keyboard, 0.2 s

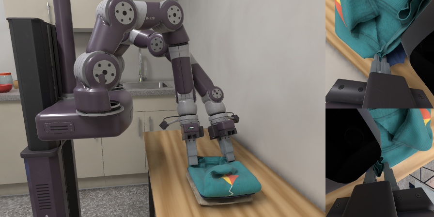R 96 353 711, 7 91 -41, 2 -41 -91, 22. L 223 351 729, 20 88 -43, -37 47 80, 5. Base. Camera 421, 0 23 97, 100 1 0

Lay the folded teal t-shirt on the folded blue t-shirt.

R> w2 i2 L> x5
